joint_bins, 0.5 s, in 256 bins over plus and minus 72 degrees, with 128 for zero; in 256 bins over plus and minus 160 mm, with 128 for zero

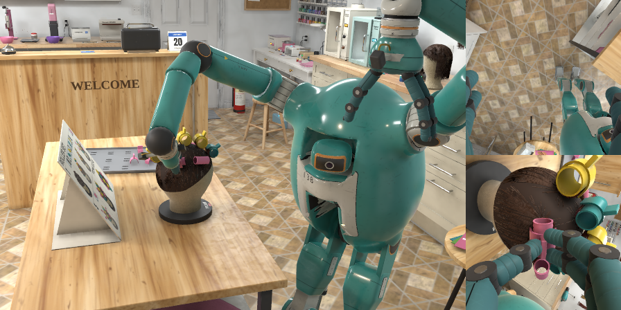R joints 126 49 -138 85 -54 108 -22, 383 -358 224, -66 -54 -52, -22 -53 82, 0, tips 0 -9 145, 12 9 147, -12 8 146. L joints 142 70 -98 66 -59 115 -63, 468 315 496, 0 0 -100, 0 -100 0, 126, tips 0 75 145, 12 -74 147, -12 -74 147. Torso joints 468. Base. Camera 1248 671 722, -69 -64 -34, -68 73 2

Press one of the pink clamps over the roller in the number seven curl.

128 131 127 132 127 126 130 0 128 128 128 128 128 128 128 128 128 128 128 128 129 128 128 129 255 128 128 128 128 128 128 128 128 128 128 128 128 128
